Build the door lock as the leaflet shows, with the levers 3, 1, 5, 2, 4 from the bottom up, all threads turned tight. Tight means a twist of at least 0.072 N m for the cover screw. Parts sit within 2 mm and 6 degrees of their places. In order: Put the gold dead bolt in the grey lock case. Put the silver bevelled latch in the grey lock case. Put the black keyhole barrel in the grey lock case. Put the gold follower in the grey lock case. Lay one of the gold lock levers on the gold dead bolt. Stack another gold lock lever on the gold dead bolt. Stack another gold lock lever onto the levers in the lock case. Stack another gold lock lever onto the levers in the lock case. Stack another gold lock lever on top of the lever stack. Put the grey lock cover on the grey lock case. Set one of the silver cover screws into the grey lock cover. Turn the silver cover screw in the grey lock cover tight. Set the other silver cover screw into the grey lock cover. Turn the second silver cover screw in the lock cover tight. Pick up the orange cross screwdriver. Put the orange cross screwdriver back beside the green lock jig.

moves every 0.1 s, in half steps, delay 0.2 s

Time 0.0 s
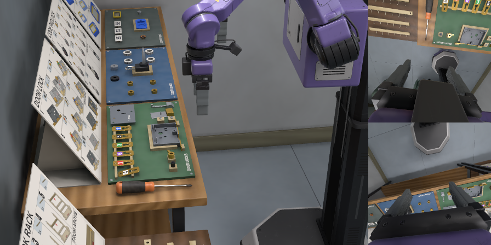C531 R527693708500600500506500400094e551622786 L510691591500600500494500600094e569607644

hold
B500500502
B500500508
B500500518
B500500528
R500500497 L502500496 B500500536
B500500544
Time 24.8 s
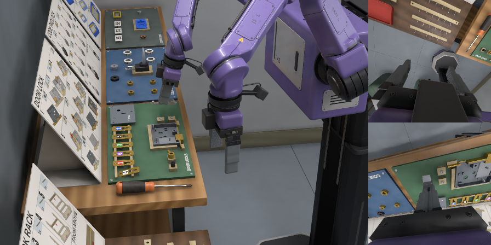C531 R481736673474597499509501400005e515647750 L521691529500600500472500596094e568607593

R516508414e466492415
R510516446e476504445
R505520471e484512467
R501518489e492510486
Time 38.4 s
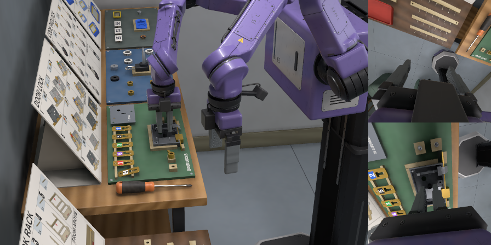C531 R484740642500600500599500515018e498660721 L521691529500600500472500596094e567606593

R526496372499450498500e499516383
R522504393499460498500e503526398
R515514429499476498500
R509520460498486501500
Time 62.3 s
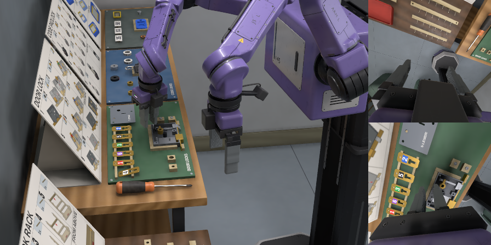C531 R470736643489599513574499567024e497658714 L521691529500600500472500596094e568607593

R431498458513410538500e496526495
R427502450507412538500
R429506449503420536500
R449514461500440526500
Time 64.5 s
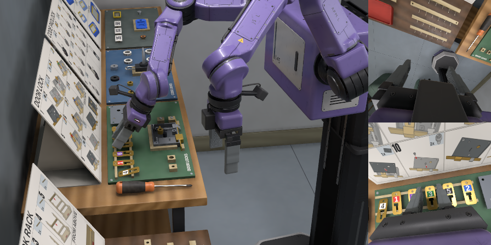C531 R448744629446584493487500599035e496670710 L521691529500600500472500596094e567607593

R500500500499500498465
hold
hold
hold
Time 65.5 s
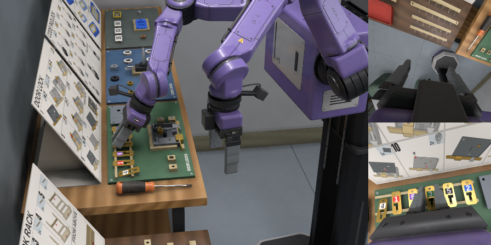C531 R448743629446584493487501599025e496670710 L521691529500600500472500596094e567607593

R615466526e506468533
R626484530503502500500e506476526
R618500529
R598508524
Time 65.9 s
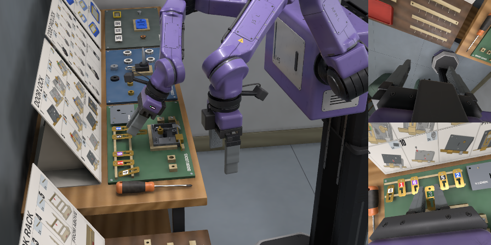C531 R462735632446584492487501599025e497664716 L521691529500600500472500596094e567606593

R565514515502500499500
R537520509
R515518503
R507516502
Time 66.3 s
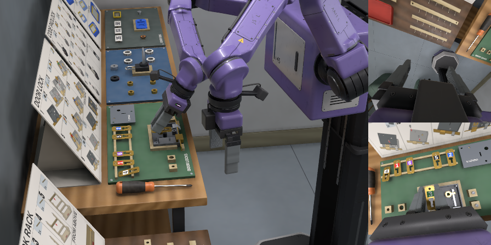C531 R478736636446584493488500599025e497661718 L521691529500600500472500596094e567607593

R502508499
R500506500
hold
hold
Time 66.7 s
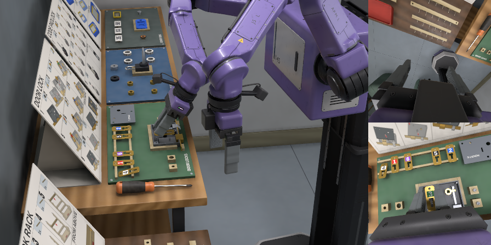C531 R479738636446584494487500599025e497662717 L521691529500600500472500596094e568607593

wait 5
R500502500
R500504500
R500508500e498512501
R502510499
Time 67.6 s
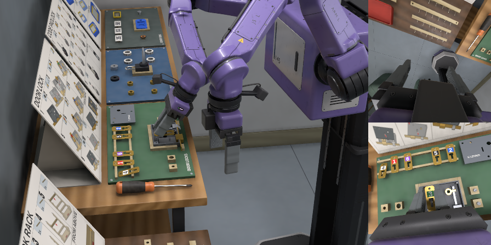C531 R479739636446584494487500599025e497662717 L521691529500600500472500596094e568607593

R500514500
R500514500
R501514502
R501514502
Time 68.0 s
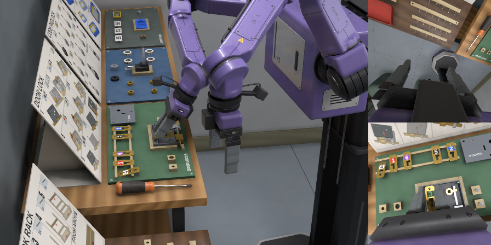C531 R479741636446584494487500599025e497664717 L521691529500600500472500596094e567606593

R500514500
R500514500
R500510500
hold
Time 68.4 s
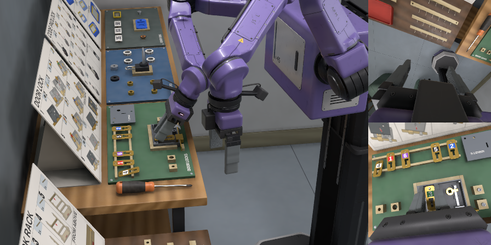C531 R479743636446584494487500599025e497665716 L521691529500600500472500596094e567606593

hold
hold
R500500500500500500510
R500500500500500500505
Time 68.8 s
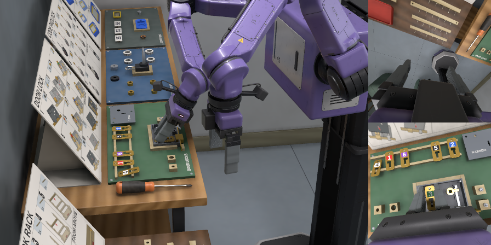C531 R479744636446584493487500599025e497665716 L521691529500600500472500596094e567606593

hold
hold
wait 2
R500478500
R495458494
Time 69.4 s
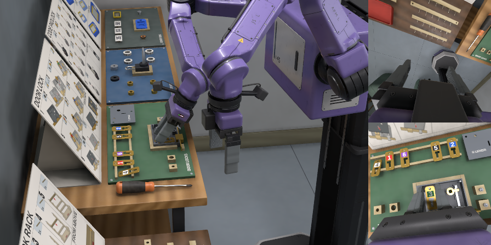C531 R479744636446584494487500599030e497665716 L521691529500600500472500596094e567606593

R472446468e500478487
R447454440500502500500e496490457
R423470410e494508428
R413484398499502498525e496516414
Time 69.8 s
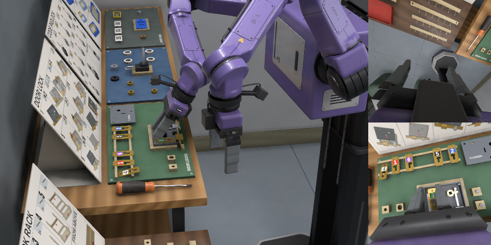C531 R477738634446584493487500599030e497662716 L522691529500600500472500596094e567606593

R409496396e501520408
R414500402498502501500e505526404
R426504413e510526413
R441510429e511530424
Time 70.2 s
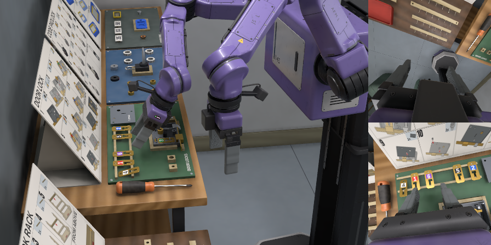C531 R462735617447585494489500599055e496664703 L521691529500600500472500596094e567607593

R462518456
R483522478
R496518495
hold
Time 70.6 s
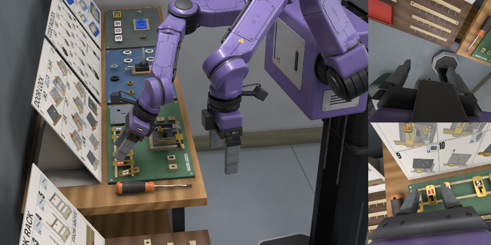C531 R452737606446584495490500599055e498669689 L521691529500600500472500596094e567606593

hold
R500500500
hold
hold
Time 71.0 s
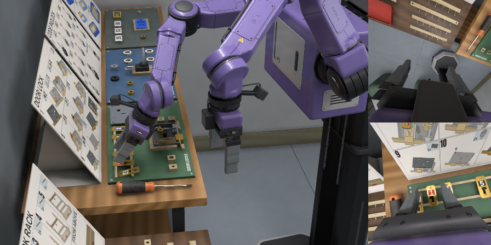C531 R452739606446584494489500599055e498670688 L521691529500600500472500596094e567606593

hold
R498502501500498500480
R496504501
R494508502500496500500
R496512501
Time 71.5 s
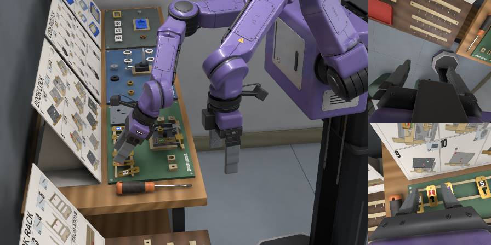C531 R452739606446584494489500599053e498670688 L521691529500600500472500596094e567606593

R498518501
R498520501
R498520501
R500518500
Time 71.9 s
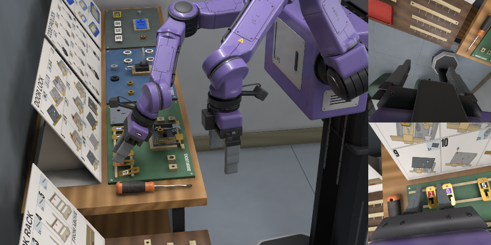C531 R451741606446584493488500599035e498671688 L521691529500600500472500596094e567606593

R502514499
hold
R500502500
hold
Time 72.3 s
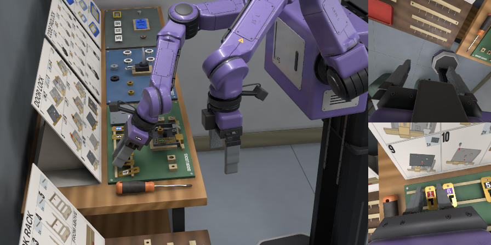C531 R451744606446584493488500599035e498672688 L521691529500600500472500596094e567606593

R501500502500500500465
hold
hold
hold
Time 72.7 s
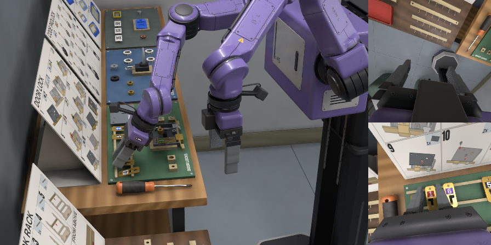C531 R451745606446584493488500599025e498673688 L521691529500600500472500596094e567606593

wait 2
R500480500e499494508
R504458505e496486514
R525444528
R552448559
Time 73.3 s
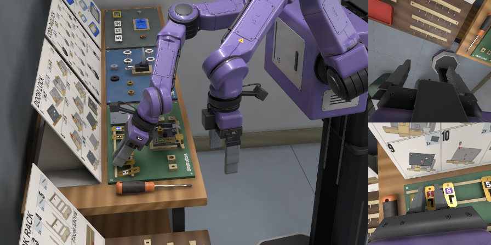C531 R451743606446584493487500599025e498672688 L521691529500600500472500596094e567606593

R576464585e488456591
R590480600e493464597
R592496603e499474598
R588502598e503480584
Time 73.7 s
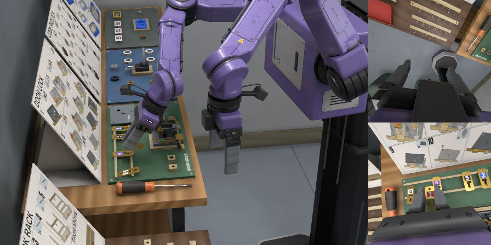C531 R460735615445583492487501599025e496666698 L521691529500600500472500596094e568607593

R576506585
R564508571
R543514548
R524520527
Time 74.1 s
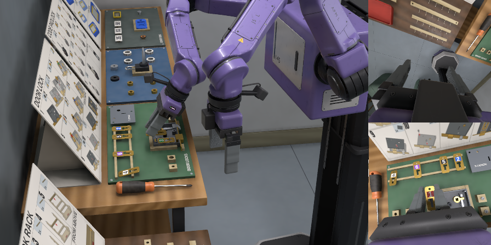C531 R474735631445583492487501599025e497662713 L521691529500600500472500596094e567606593

R509520511
R502516503
R501510502
hold
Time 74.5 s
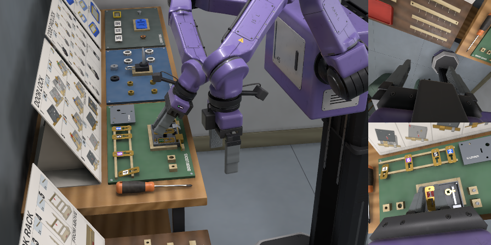C531 R479738636446584493488500599025e497662718 L521691529500600500472500596094e567606593

hold
R500502500
hold
hold
hold
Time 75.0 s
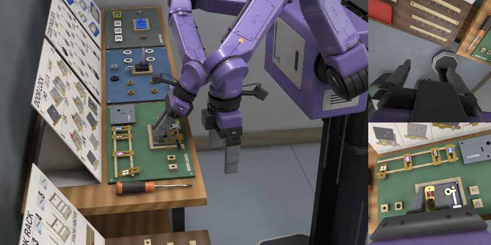C531 R479739636446584493488500599025e497662717 L521691529500600500472500596094e567606593

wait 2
R502500499
R502504499500502500500
R500508497
R500510500
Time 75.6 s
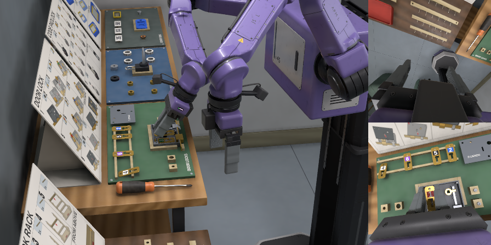C531 R479739636446584493488500599025e497662717 L521691529500600500472500596094e567606593

R500512500e499510498
R498512501e500516503
R500514500e499512498
R500512500e499510498
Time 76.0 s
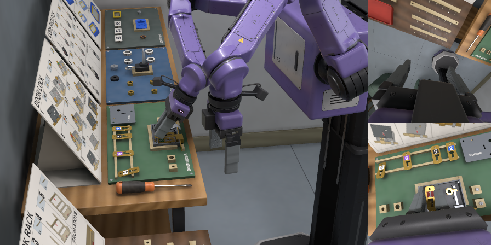C531 R479741636446584494488500599025e497663716 L521691529500600500472500596094e567606593

R500512500
R500514500
R500512500
hold
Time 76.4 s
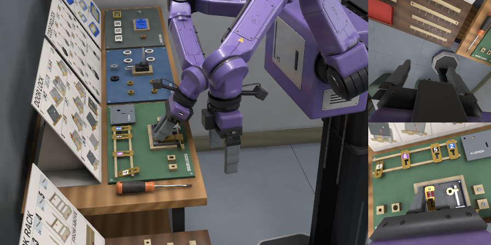C531 R479743636446584494489500599025e497665716 L521691529500600500472500596094e567606593

hold
hold
R500500500500500500510
R500500500500500500505
hold
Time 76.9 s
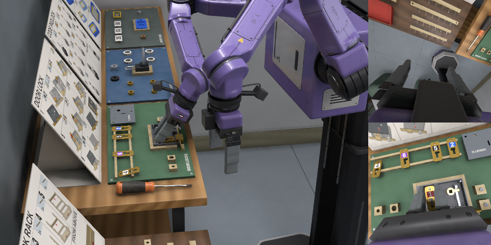C531 R479744636446584494489500599025e497666716 L521691529500600500472500596094e567606593

hold
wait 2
R498478501
R491456502
R455444508e507476528
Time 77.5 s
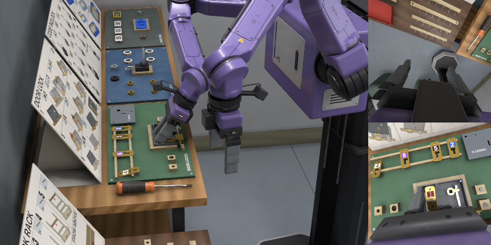C531 R479744636446584494488500599030e497666716 L521691529500600500472500596094e567606593

R412452514500502500500e507488535
R378472520e506506533
R367486522500502500525e503508520
R378502520e500516510
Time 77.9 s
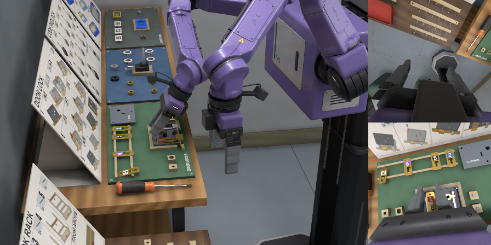C531 R473737637446584494489500599030e498662719 L522691529500600500472500596094e567607593

R398508517
R438518511
R471524505
R493520501
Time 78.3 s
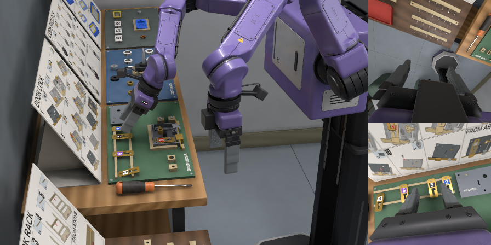C531 R451736640446584494490500599055e498664722 L521691529500600500472500596094e567606593

hold
hold
hold
hold
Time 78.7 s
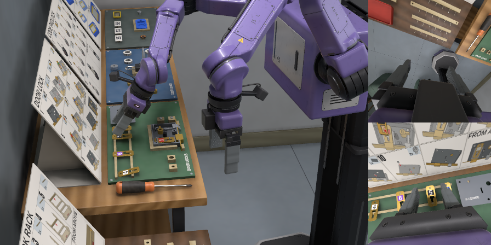C531 R448739641446584494489500599055e498666721 L521691529500600500472500596094e567606593

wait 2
R499502498500500500480
R497504500502498499500
R496508498
R497512500500496500500
R497518500
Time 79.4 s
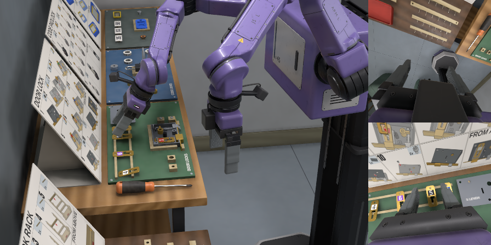C531 R447739641446584494489500599055e498666721 L521691529500600500472500596094e567606593

R498522501
R500522500
R500520500
hold
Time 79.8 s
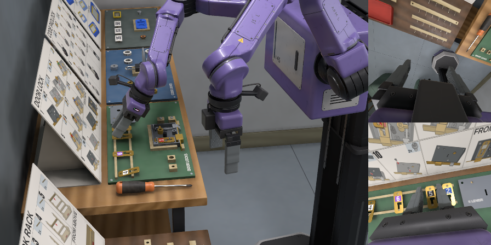C531 R447742641446584493487500599035e497667721 L521691529500600500472500596094e567606593

R500508500
hold
R502502499500500500465
hold
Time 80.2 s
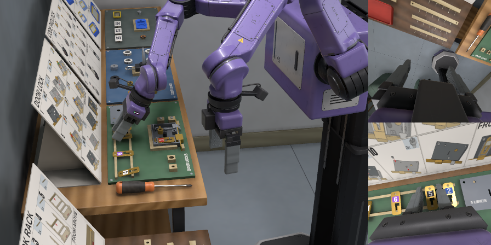C531 R447745641446584493488500599035e497668720 L521691529500600500472500596094e567606593

hold
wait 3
R501476502e501496504
R510454500e503482510
R543440494e504474515
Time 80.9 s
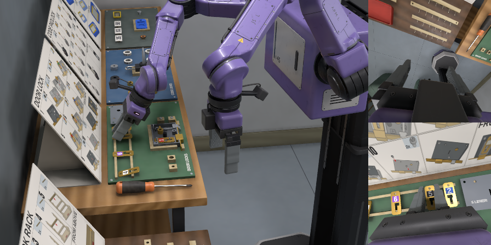C531 R447745641446584493488500599025e497668720 L521691529500600500472500596094e567606593

R585448488e504468512
R622466482e502472503
R633484481e500478490
R624500483
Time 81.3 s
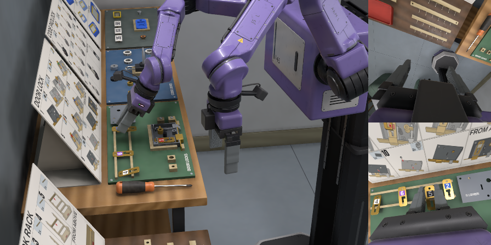C531 R453737640446584493487500599025e498665722 L521690529500600500472500596094e567606593

R603508485
R569516491
R539520494
R516520498
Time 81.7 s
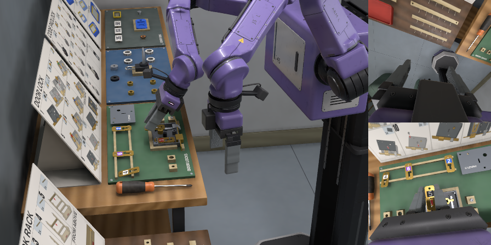C531 R474735637446584493487500599025e498661720 L521691529500600500472500596094e568607593

R504516499
hold
R500504500
hold
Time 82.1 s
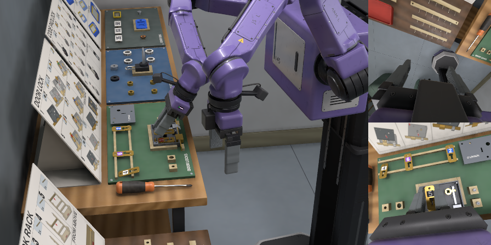C531 R479738636446584493488500599025e497662717 L521691529500600500472500596094e568607593

R501502502
hold
hold
hold
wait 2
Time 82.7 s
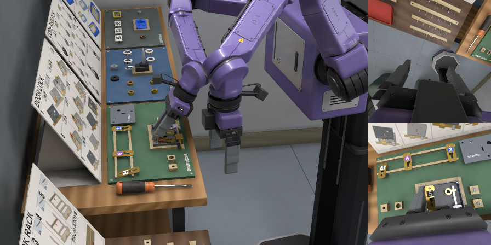C531 R479739636446584493488500599025e497662717 L521691529500600500472500596094e568607593

R500502500
R502504499
R502508499e499512498
R502510499
R500512500
R498514501
R500514500
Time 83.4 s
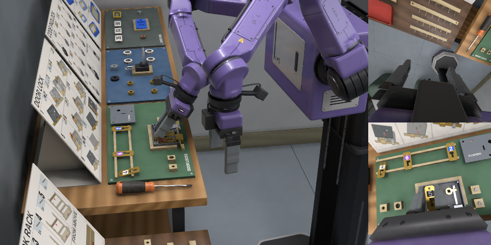C531 R479740636446584493488500599025e497663717 L521691529500600500472500596094e568607593

R500514500
R500514500
R500514500
R500512500
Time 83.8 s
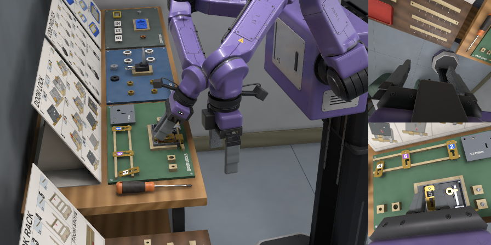C531 R479742636446584493488500599025e497665717 L521691529500600500472500596094e568607593

hold
hold
R500502500499502498510
R500502500499502498505
